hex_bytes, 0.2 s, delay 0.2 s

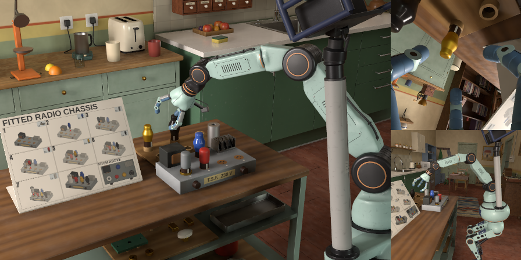R -94 676 1724, -48 79 37, -61 0 -79, 75, tips 0 -45 147, 39 23 146, -39 23 147. Base. Camera 854, 0 39 92, 100 0 0

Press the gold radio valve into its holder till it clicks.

800800800800800800787800800800800800800800800800800800800
